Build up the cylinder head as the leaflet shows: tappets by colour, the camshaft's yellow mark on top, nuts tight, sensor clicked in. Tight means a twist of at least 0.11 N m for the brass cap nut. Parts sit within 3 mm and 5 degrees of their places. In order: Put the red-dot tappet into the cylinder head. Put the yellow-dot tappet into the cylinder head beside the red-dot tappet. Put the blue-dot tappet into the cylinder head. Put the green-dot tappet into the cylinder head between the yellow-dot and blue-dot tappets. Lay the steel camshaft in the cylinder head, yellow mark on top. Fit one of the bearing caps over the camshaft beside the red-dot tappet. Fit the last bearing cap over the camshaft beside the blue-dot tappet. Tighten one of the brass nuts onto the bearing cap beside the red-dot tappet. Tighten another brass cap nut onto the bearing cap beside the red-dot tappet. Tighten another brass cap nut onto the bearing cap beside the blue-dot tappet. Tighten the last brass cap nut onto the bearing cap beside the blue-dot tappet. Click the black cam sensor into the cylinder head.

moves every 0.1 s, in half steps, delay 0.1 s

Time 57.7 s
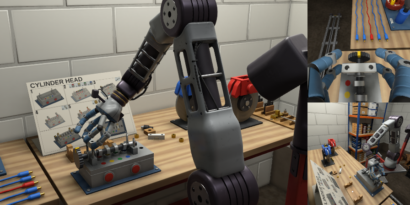C518 R448608494437567461448501585066t518459646i518541646m482542647r482458647e523510451

R500520500
R500524500
R501528498m500492500r500507499
R500528500r500508499
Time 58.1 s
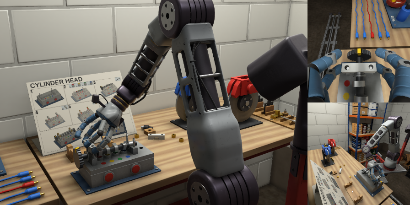C518 R448613494437567461448501585066t518459646i518541646m482542647r482458647e521511453

R500526500
R500516500
hold
Rm500491499
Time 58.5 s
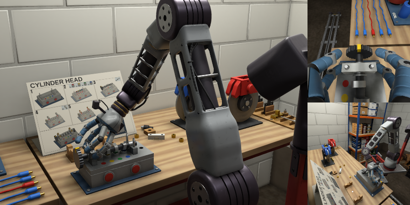C518 R448616494437567461448501585066t518459646i518541646m482542647r482458647e521512455

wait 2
Rt500498500i500502500m500492499r500506499
Rt500495500i500505500m500496499r500502500
Rt500493500i500507500m500499500r500499500
Rm500501500r500498500
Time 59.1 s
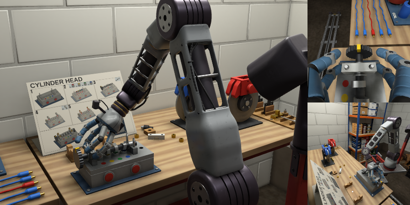C518 R448616494437567461448500585075t518455646i518545646m482543647r482457647e521512455

Rm500502500r500497500
Rm500502500r500497500
Rm500503500r500496500
Rm500504500
hold
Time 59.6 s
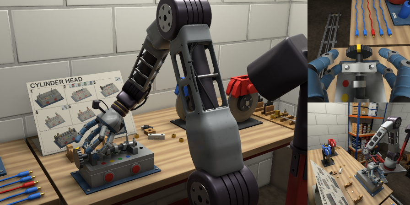C518 R448616494437567461448501585080t518452646i518548646m482547647r482453647e521512455

hold
R500498500r500499500
R502476501502502501500
R504450505503504499500t500499500i500501500m500501500r500499500
R520428530510520499500t500498500i500502500m500502500r500498500
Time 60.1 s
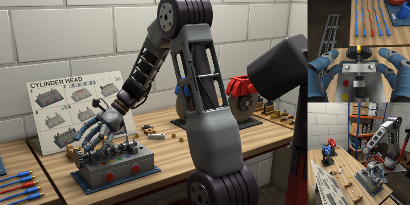C518 R448611494436567462449500586081t518452646i518548646m482548647r482452647e522510452

R539428558516542495500
R560446586516560493500
R567478601510570490500
R573496611505578491500
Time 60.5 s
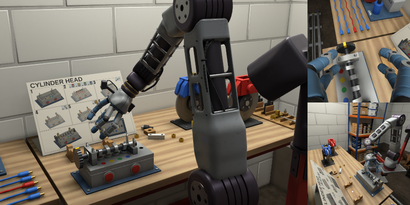C518 R458601511431572493483493598084t518450646i518550646m482550647r482450647e531505440

R573500611504582493500
R575502612503582495500
R574502610504584497500
R574502610503584502500
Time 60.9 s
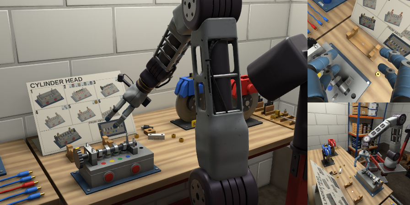C518 R473601534441574531538491592084t518450646i518550646m482550647r482450647e534505438

R577500609506584506500
R577502609507582508500
R574500605510578510500
R560502586510562510500
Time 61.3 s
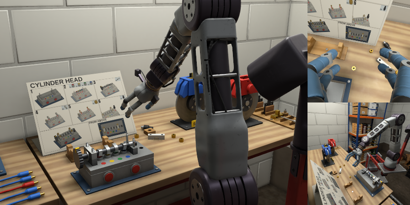C518 R488601557463570562581492558084t518450646i518550646m482550647r482450647e534506442

R546502562508542507500
R534502546506532506500
R530502544506530506500
R530504544506530506500
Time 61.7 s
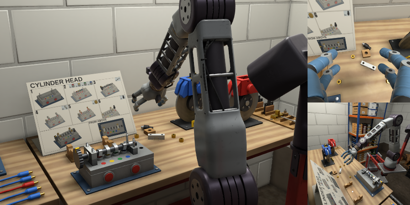C518 R497601569477565573594495534084t518450646i518550646m482550647r482450647e532507447

R534524551506532506500
R539548558507538508500
R534574553503540506500
R521600532500536504500
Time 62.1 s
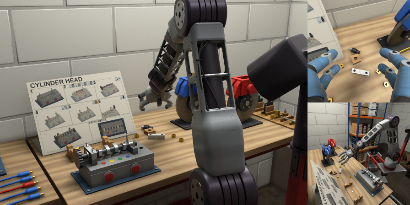C518 R505610580493562578600499510084t518450646i518550646m482550647r482450647e529512459

R508610514495528502500
R501594503
R500560500498506499500
hold
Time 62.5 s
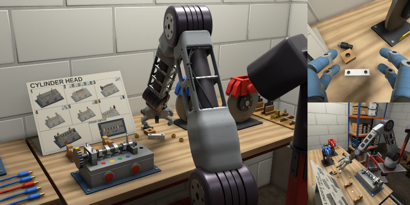C518 R506628582503564577600500497084t518450646i518550646m482550647r482450647e524519471

R500508500
hold
R500500500
R500500500
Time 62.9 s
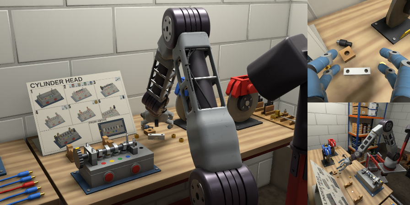C518 R506629582503564577600500496084t518450646i518550646m482550647r482450647e524520471

R496518500
R490540501500498500500
R490554501
R496552500t500503500i500498500m500499500r500502500
